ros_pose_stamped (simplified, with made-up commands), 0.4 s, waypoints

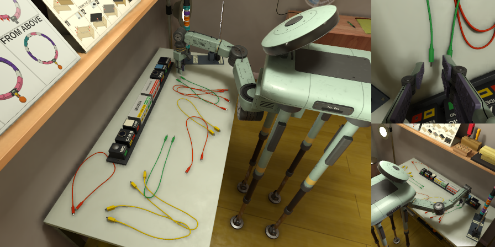R 705 -377 71, -1 0 -100, 40 92 -1, 30. Base. Camera 262 877 984, 21 -64 -73, -95 -31 -1
pose: {position: {x: 0.7055, y: -0.3766, z: 0.0706}, orientation: {x: -0.204, y: -0.979, z: 0.003, w: 0.004}}
gripper: {position: 0.0303}
base: {forward: 0.0000, left: 0.0000, turn_left: 0.000}

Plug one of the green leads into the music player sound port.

pose: {position: {x: 0.7001, y: -0.3754, z: 0.0612}, orientation: {x: -0.207, y: -0.978, z: 0.003, w: 0.004}}
gripper: {position: 0.0213}
base: {forward: 0.0002, left: -0.0002, turn_left: -0.001}
